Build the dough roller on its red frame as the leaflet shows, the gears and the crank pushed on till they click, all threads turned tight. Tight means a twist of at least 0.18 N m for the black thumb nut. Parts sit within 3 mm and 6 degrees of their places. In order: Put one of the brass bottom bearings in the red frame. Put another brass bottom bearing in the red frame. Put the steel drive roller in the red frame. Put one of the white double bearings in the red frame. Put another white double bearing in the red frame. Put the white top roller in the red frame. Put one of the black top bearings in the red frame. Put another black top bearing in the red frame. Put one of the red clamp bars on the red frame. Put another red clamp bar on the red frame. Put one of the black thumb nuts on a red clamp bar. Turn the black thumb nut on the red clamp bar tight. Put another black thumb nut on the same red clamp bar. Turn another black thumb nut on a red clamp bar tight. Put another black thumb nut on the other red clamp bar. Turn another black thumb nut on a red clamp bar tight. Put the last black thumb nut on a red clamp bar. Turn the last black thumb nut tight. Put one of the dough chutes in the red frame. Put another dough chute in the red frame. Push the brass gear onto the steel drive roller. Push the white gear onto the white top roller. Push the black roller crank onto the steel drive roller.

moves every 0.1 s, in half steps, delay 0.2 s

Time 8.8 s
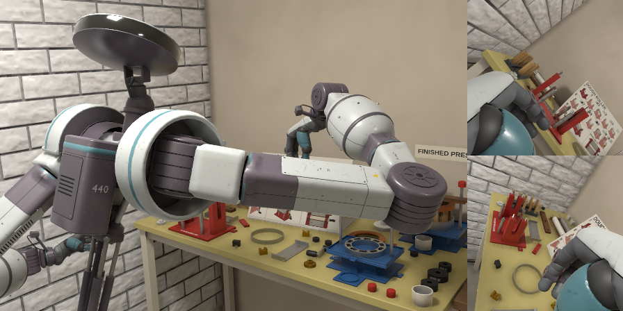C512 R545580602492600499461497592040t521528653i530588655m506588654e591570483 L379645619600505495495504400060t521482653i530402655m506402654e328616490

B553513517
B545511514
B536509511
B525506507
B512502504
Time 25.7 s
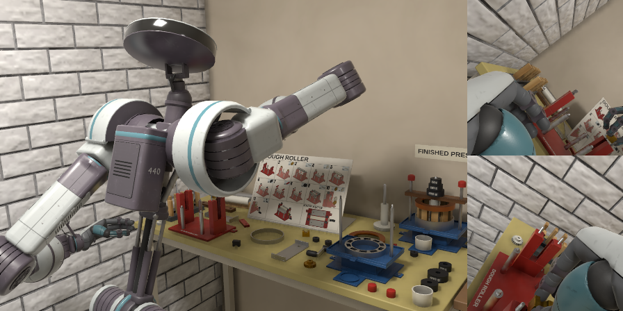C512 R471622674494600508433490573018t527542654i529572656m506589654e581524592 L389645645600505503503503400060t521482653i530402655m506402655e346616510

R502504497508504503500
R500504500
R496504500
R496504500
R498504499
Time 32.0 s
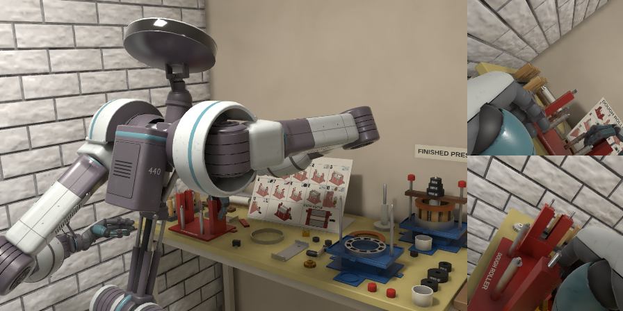C512 R473643672486598512437482576034t528531654i530584655m506589654e587552588 L389645645600505503503504400060t521482653i530402655m506402654e346616510

R503420499
R501396498e495388492
R508384498500494500500e494380482
R518390497498486499500e495378471
R530420493498482499500e497408467
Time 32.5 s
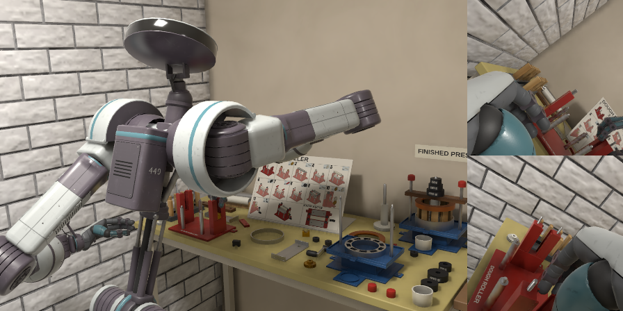C512 R474624672486598511437482576035t528531654i530584655m506589654e587530586 L389645645600505503503504400060t521482653i530402655m506402655e346616510

R539450494498480499500e516472463
R544470494497478501500e540546459
R546472493497478501500e544576459
R557474491498474499500e543586456
R571478488498466499500e539590456
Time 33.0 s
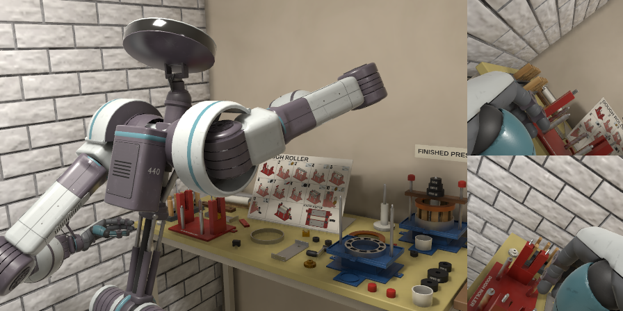C512 R483607670485599508424483563035t528531654i530584655m506589654e593527575 L389645645600505503503503400060t521482653i530402655m506402655e346616510

R582484485498458499500e529584464
R597486485497448498500e517572476
R609494483498438496500e506562490
R617500483498432496500e497544508
R617508483497430493500e491528523
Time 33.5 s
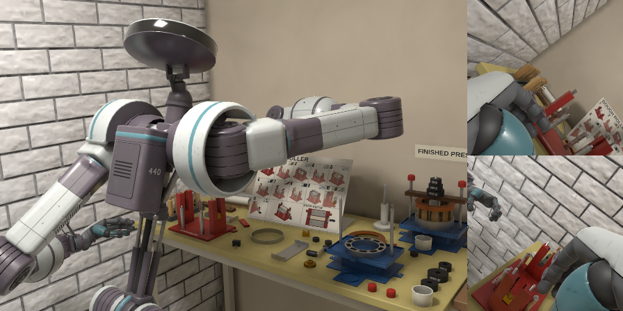C512 R505601666485599502406485530035t528531654i530584655m506589654e600547566 L389645645600505503503504400060t521482653i530402655m506402654e346616510

R612516482497428493500e484518533
R609522483497428493500e481508538
R607540484498430492500e480498540
R602558483500430493500e480498540
R587574485500430493500e477510540
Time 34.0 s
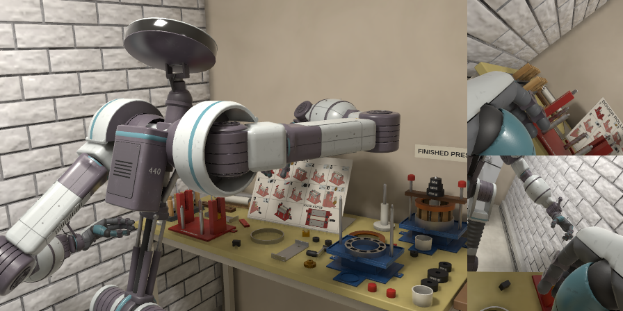C512 R536604661488599495407488465035t528531654i530584655m506589654e597552573 L389645645600505503503503400060t521482653i530402655m506402654e346616510

R568598488500432493500e476520539
R544614494501438491500e472510546
R522620499501444491500e468496551
R507618500501452494500e469504547
R503612499501460494500e472526537
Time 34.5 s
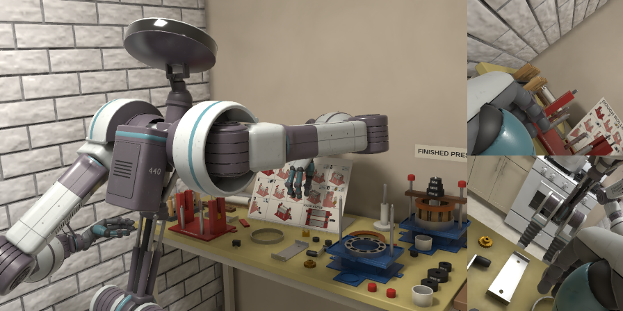C512 R554629658495600493444491418035t528531654i530584655m506589654e591555583 L389645645600505503503504400060t521482653i530402655m506402654e346616510

R503584499501474494500e481530523
R501558498500488496500e490524513
R501528498
R500510500
hold
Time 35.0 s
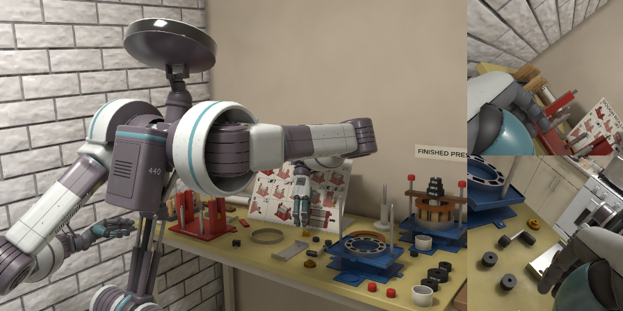C512 R555651657499600493467493406035t528531654i530584655m506589654e586561589 L389645645600505503502503400060t521482653i530402655m506402654e346616510

hold
R503512502
R506524506
R504534505499502502500
R502534504
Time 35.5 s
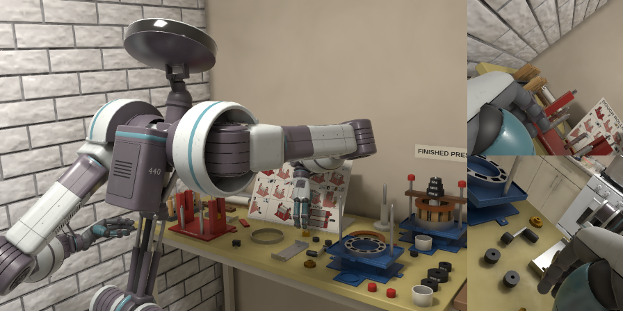C512 R555653658499600493467493406035t528531654i530584655m506589654e586563590 L389645645600505503503504400060t521482653i530402655m506402654e346616510

R501528503
R502518501
R500508500e497496501
hold
hold
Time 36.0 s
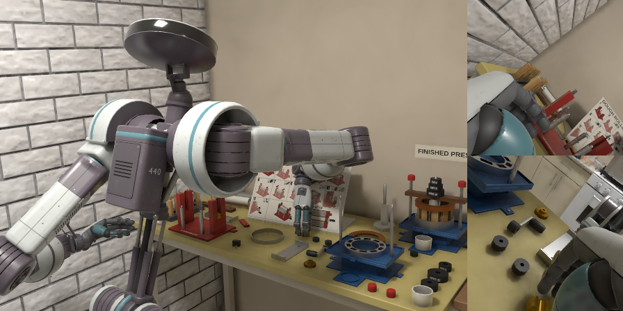C512 R556660659498600493466493406035t528531654i530584655m506589654e584567591 L389645645600505503503504400060t521482653i530402655m506402654e346616510

hold
Rt500509500i500492500
Rt500511500i500489500
Ri500489500
Ri500491499
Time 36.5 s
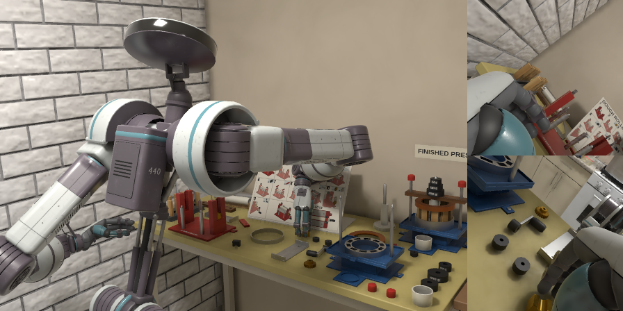C512 R555660659499600493466493406028t528535654i530580655m506589654e584566591 L389645645600505503503504400060t521482653i530402655m506402654e346616510

Rt500503500i500491499
Rt500505499i500488498
Rt499508499i500488498
Rt499511497i500485495
Rt500515496i499483494
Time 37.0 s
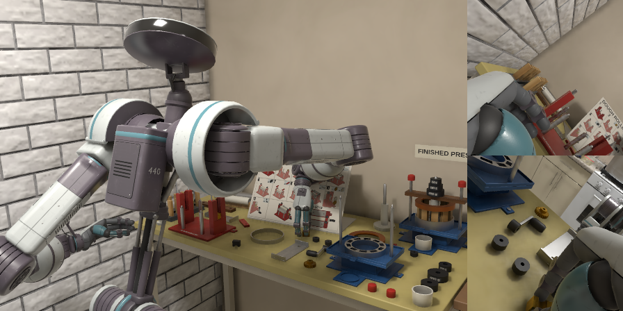C512 R555660659499600493466493406020t528539654i530571656m506589654e584566591 L389645645600505503503504400060t521482653i530402655m506402654e346616510

Rt500518494i499488495
hold
hold
R500482500
R500456500500502500500
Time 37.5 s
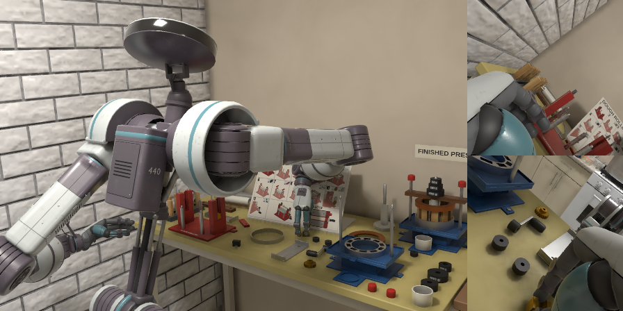C512 R556660659499600493466493406019t526541654i531571656m506589654e584566591 L389645645600505503503503400060t521482653i530402655m506402654e346616510

R500422500502512501500e518458483
R496398500500522500500e523446479
R482386506500532500500e519446481
R464394513500538500500e514456485
R443404524499542502500e503462495
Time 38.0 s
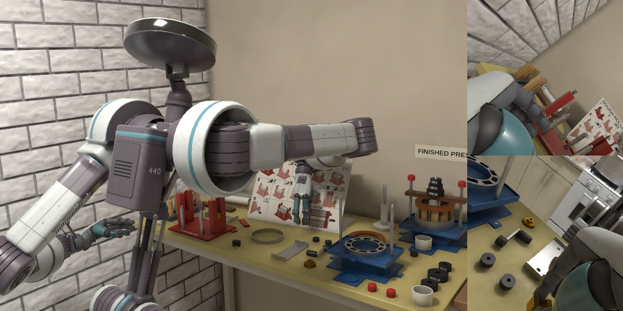C512 R555642659498600494455494411018t526542653i531572656m506589654e589555586 L389645645600505503502504400060t521482653i530402655m506402655e346616510

R423424530499544502500e498474503
R407440536499548502500e495480509
R397458537501552503500e494488510
R393468540501554503500e493490507
R390476540501556503500e492492509
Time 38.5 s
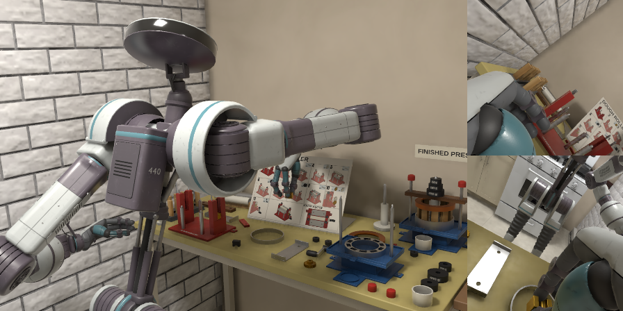C512 R535620666496600494423494437018t526542653i531572656m506589654e588548587 L389645645600505503503503400060t521482653i530402655m506402654e346616510

R388486541501558503500e494496510
R388490544502558504500e494492510
R388494544502558504500e491486511
R388494541502558504500e485476517
R386498540503558502500e479466522
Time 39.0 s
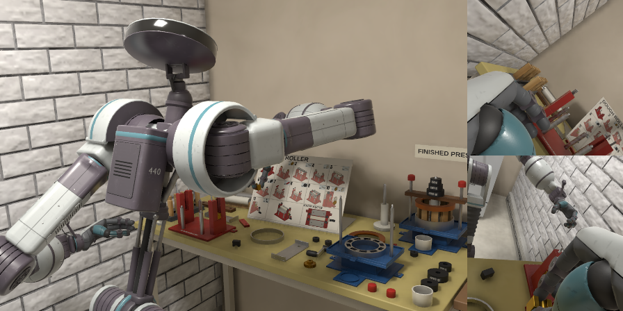C512 R506615677494600497401493484018t525542653i531572656m506589654e585544591 L389645645600505503502503400060t521482653i530402655m506402654e346616510

R386500540503556502500e469454530
R385500542503554502500e454436540
R387500543505552503500e432410549
R385500542505548503500e410392555
R388498541503546502500e380380560
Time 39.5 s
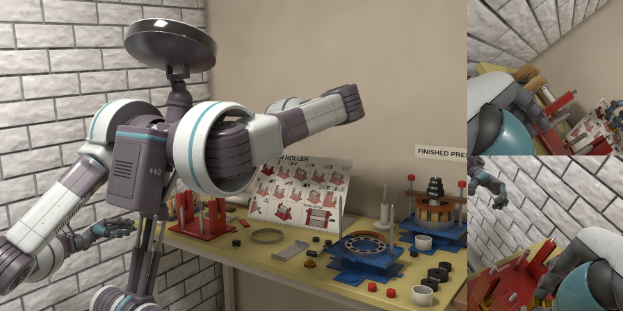C512 R476615689493600500407494536018t525542653i531572656m506589654e573527602 L389645645600505503503504400060t521482653i530402655m506402655e346616510

R391502539503540502500e366388556
R397500537504534500500e355404551
R405508535504528500500e349418546
R411518534502524501500e340428538
R437528522502516501500e369456529
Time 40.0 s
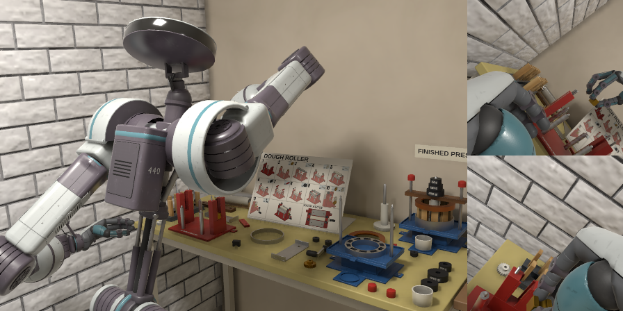C512 R447615700493600504426492567018t525542653i531572656m506589654e538501616 L389645645600504503503504400060t521482653i530402655m506402654e346616510

R471526513
R495522504
hold
R502500501
hold
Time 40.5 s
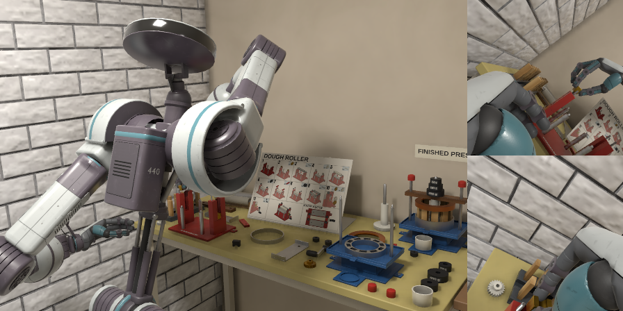C512 R436621703493600505433492574018t525542653i531572656m506589654e520496621 L389645645600505503502504400060t521482653i530402655m506402654e346616510

hold
R499504497e536526503
R502504497502504501500e570552505
R507502500506506501500e577560505
R506498501508506503500
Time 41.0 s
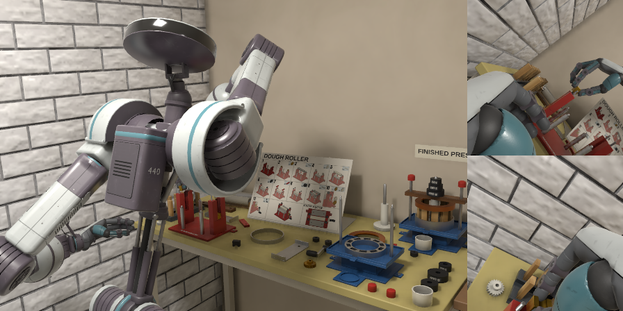C512 R435622703493600505433492574018t525542653i531572656m506589654e526500621 L389645645600504503503503400060t521482653i530402655m506402654e346616510

R502498501508508503500
R499502497510510504500e577592498
R500506496512512503500e586618494
R507506497514514504500e574622491
R507506497512512503500e555608492
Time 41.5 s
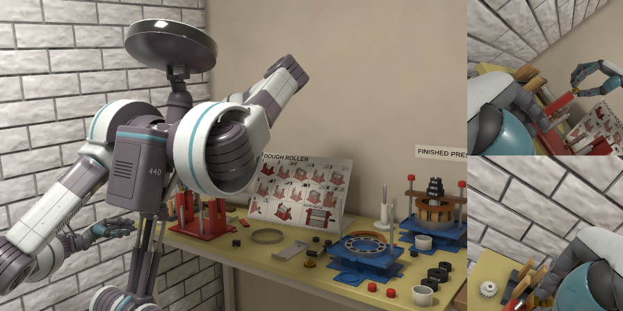C512 R436622703492599514439484578018t525542653i531572656m506589654e545522621 L389645645600504503503504400060t521482653i530402655m506402654e346616510

R503504499e532572494
R498506499502502501500e514544497
Re508528498
R497504498e508528498
R499506497e508530498
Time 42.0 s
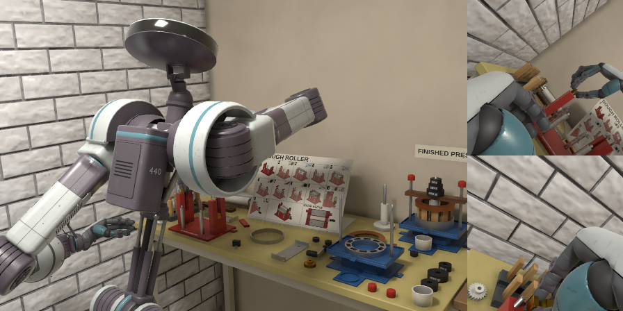C512 R437623703491597521446478581018t525542653i531572656m506589654e554540619 L389645645600505503503504400060t521482653i530402655m506402654e346616510

R503502499499500502500e507526497
R502506501496500502500e508526495
R501508503495500504500e507528497
R502510504493500507500e507526497
R502512504491500506500e508526495
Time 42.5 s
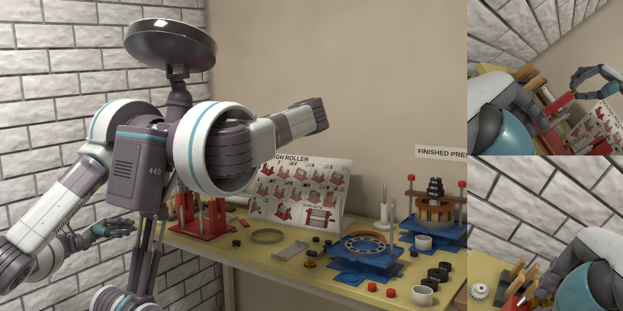C512 R437624703490598519446479581018t525542653i531572656m506589654e556548618 L389645645600505503503504400060t521482653i530402655m506402654e346616510

R503506502495500504500
hold
R500502500499500502500
hold
hold
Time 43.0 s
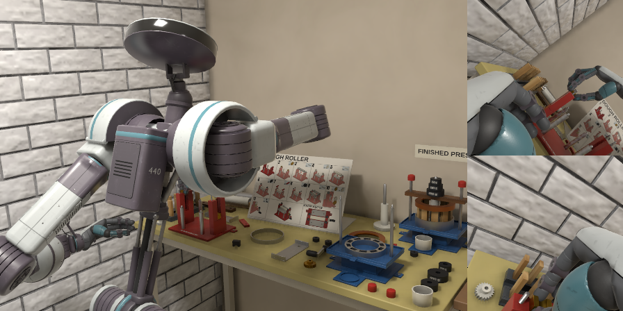C512 R437626703486598515447480582018t525542653i531572656m506589654e557551618 L389645645600505503503504400060t521482653i530402655m506402655e346616510

R499516502e502532497
R500532500e504568493
R500550500t505500501e504588490
R499556502t509500501e500594488
R500556500t512500501i499486495e496594483
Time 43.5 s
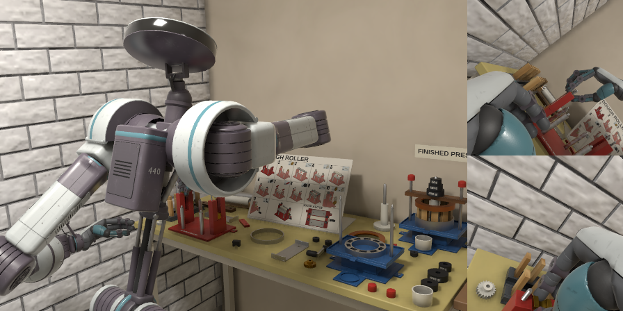C512 R438630703486598514447480582018t524542653i531572656m506589654e558563616 L389645645600505503503503400060t521482653i530402655m506402654e346616510

R499554497t513505499i499490496e494588482
R500544496t514509498i499491497e494560487
R499534497t512516495e497534493
Rt505520493e497514498
Rt497522493i499490497
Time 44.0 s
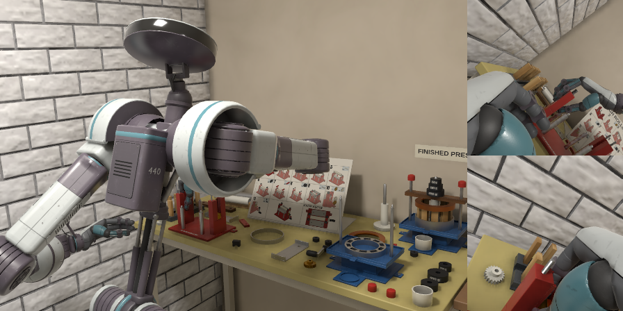C512 R438643703485598514446480582024t534536655i531572656m506589654e557580613 L389645645600505503502504400060t521482653i530402655m506402654e346616510

Rt492524492
R499500502500500500500t491526490
Rt493528490i499491497
Rt499522492
Rt504520493i499492497
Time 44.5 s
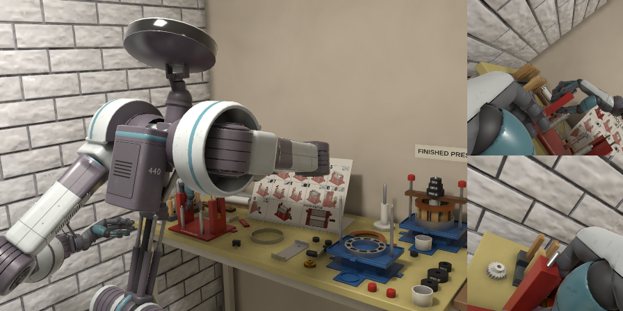C512 R438643703485598514446480582016t523545652i531574657m506589654e557580613 L389645645600505503503504400060t521482653i530402655m506402655e346616510

Rt504518495i499492498m500500501
Rt504517495i499493498m500499501
Rt502507499i500504501m500503501
Rt500483504i501526502m501515502
Rt498458503i502542500m502529501
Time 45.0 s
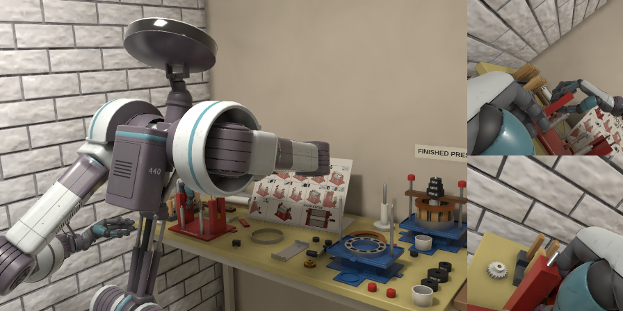C512 R438643703486598514446480582016t523547653i531576657m506589655e557580613 L389645645600505503503504400060t521482653i530402655m506402655e346616510

Rt499443499i502543497m503534499
Rt499456495i502529494m502525497
Rm501513498
hold
hold
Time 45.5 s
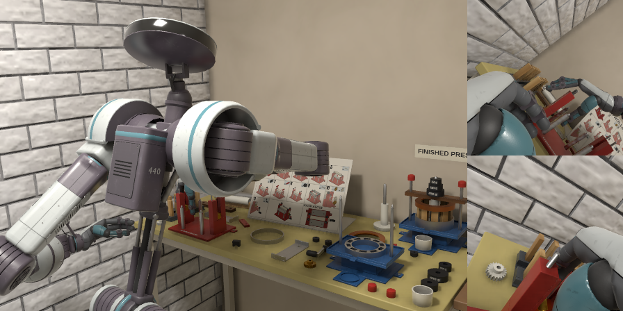C512 R437643703486598514446480582115t522490653i533624655m509628655e557580613 L389645645600505503503503400060t521482653i530402655m506402654e346616510

hold
hold
hold
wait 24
R500486500t500508502i500502499m500499500
R500470500t500512502i500498499m500495500
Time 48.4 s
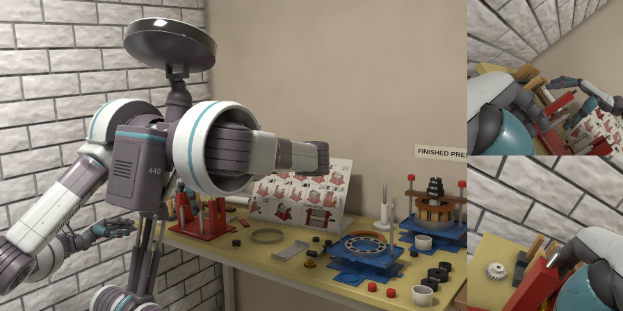C512 R438643703485598514446480582119t521486651i534625655m509630655e557580613 L389645645600505503503504400060t521482653i530402655m506402654e346616510

R500446500t500514501i500495499m500492500
R502430501t500512500i500493499m500490500e507452507
R500422500t500511500i500492499m500489500e506442509
R500420500t500510500i500491500m500489500e506446509
R500426500t500511500i500490500m500489500e506452506
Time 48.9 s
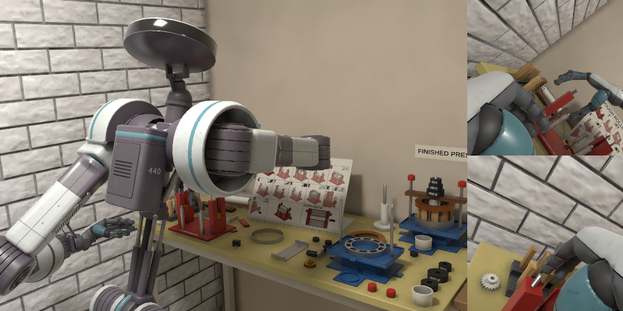C512 R438630703486598514446480582095t521503653i533617655m509620655e558570614 L389645645600505503503504400060t521482653i530402655m506402654e346616510

R501434498t500511500i500489500m500490500e505456503
R499450497t500511500i500489500m500489500
R502472497t500509500i500489500m500489500
R501488498t500507500i500489500m500489500
Rt500501500i500495500m500495500
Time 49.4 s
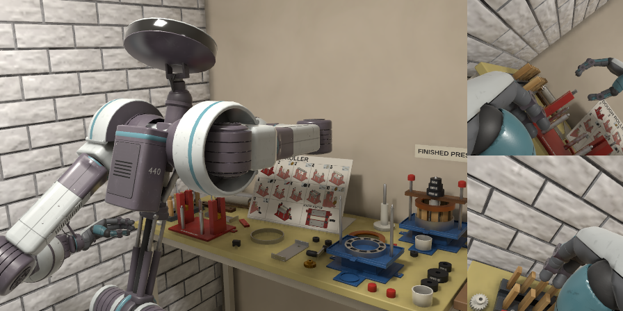C512 R438614703486598514446480582062t521519653i533600655m509603655e560561615 L389645645600505503503504400060t521482653i530402655m506402654e346616510

Rt500501500i500496500m500495500
Rt500501500m500498500
Rt501514498i500492499m500492498
Rt500501500i500499500m501498500 B500500502
B500500511
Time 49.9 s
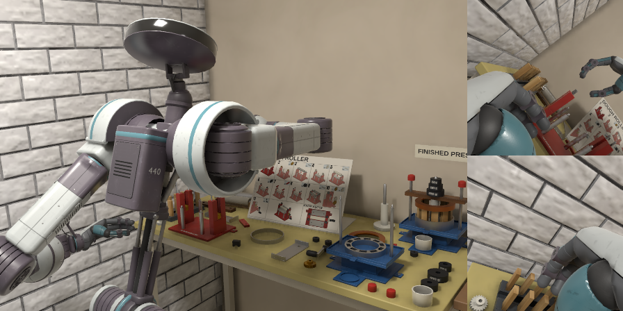C512 R438613703486598514446480582048t521524653i533591655m509593655e560560615 L389645645600505503503504400060t521482653i530402655m506402654e346616510

Rm500502501 B500500525
B500500539
B500500551
B499500561
B499500568
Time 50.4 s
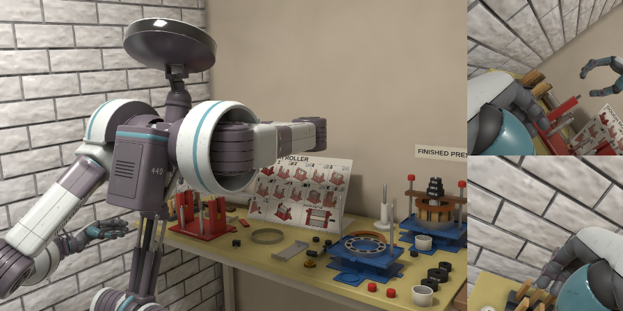C512 R424613702484598513439480577046t521525653i533590655m509591655e551560627 L381645640599505511511504401060t521482653i530402655m506402655e350616500

B500499572
B500499573
B500500571
B500500565
B500500556
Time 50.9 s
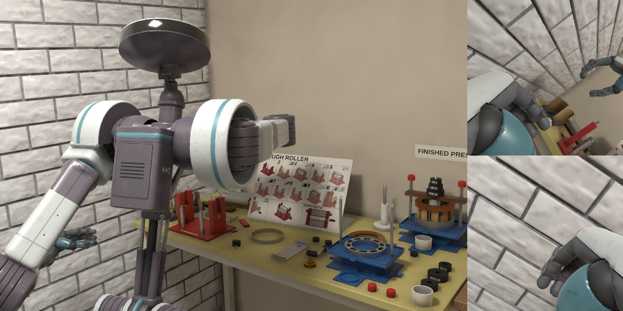C512 R383613691482598508421480558046t521524653i533591655m509591655e525560653 L357645620593505537537504407060t521482653i530402655m506402654e365616476

B499500545
R502498501 B499500532
B500500518
hold
hold
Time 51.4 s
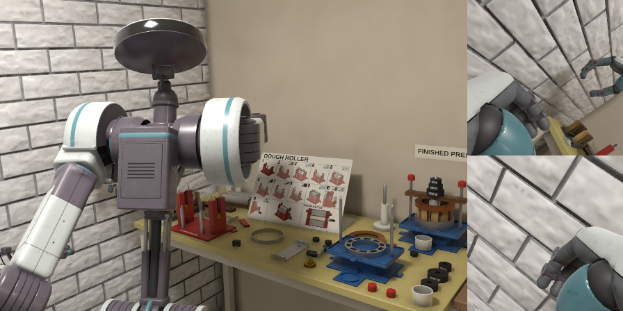C512 R358612678481598505412480544046t521524653i533591655m509591655e507560664 L345645604585505553553504415060t521482653i530402655m506402654e377616465

hold
hold
hold
R517504511500504500500
R539508529500508500500
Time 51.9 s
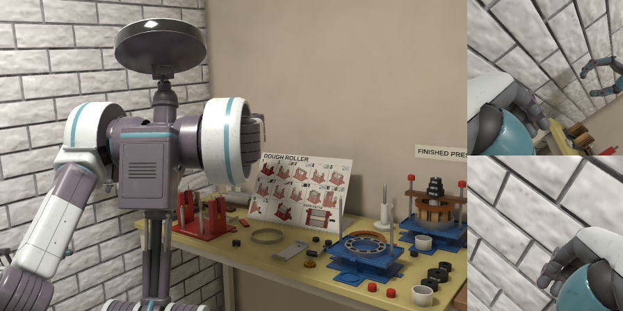C512 R358612678480598505412480543046t521524653i533591655m509591655e508560664 L345645604585505553553504415060t521482653i530402655m506402654e376616465

R568514549499514497500
R589520562499520497500e568504488
R599522568499526497500e573508484
R601522572498532496500e569510484
R598522573498534496500e564510483
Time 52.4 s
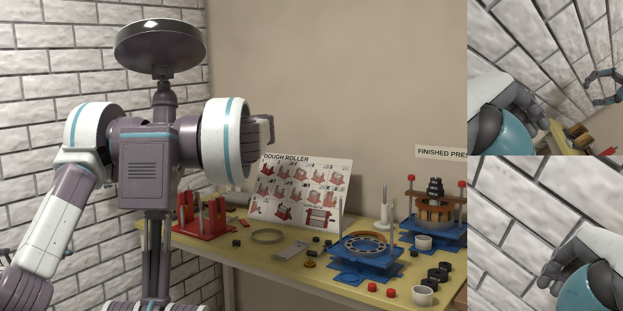C512 R374616689483598507418482554046t521524653i533591655m509591655e523562661 L345645604585505553553504415060t521482653i530402655m506402654e377616465

R598522573498536496500e557510484
R598522573499538494500e551508482
R601522572499540494500e544508482
R601522572498542496500e538508484
R598524573496544495500e533508488
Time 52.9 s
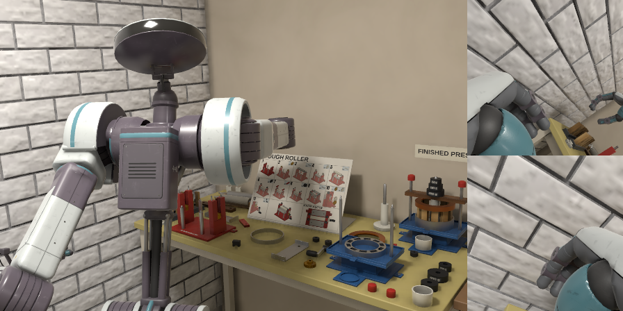C512 R402622709489599509440486579046t521524653i533591655m509591655e538565657 L345645604585505553553504415060t521482653i530402655m506402655e377616465

R598522573496544495500e525508490
R597520574496544495500e521506489
R600520574498544496500e517504492
R600522574498544496500e513506494
R598524573495544497500e508508495
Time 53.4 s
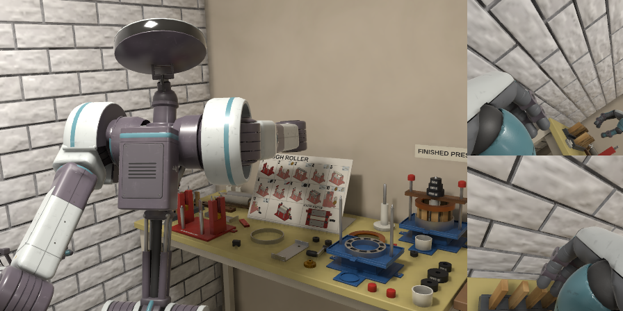C512 R430628729495600508477491597046t521524653i533591655m509591655e546567653 L345645604585505553553504415060t521482653i530402655m506402654e377616465

R599520576495542497500e502504497
R600524574497542498500e501504498
R600524574497540498500e497506501
R600522574497538498500e493508503
R600520574497536501500e488506504
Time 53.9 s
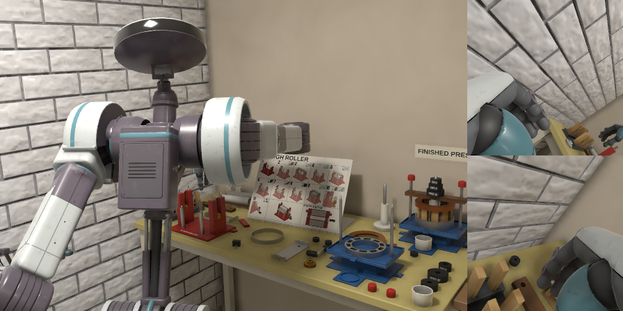C512 R457635749499600504517496599046t521524653i533591655m509591655e547569652 L345645604585505553553503415060t521482653i530402655m506402654e377616465

R600522574497532501500e485506505
R597520574498528499500e480506509
R592524569498524499500e476508509
R581524559498518499500e476508509
R554520543501512498500
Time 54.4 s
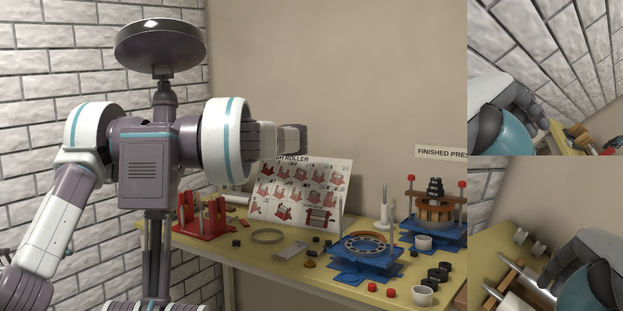C512 R485641769499600500546500589046t521524653i533591655m509591655e543571654 L345645604585505553553503415060t521482653i530402655m506402654e377616465

R525528520
R506516509
hold
hold
R497512501
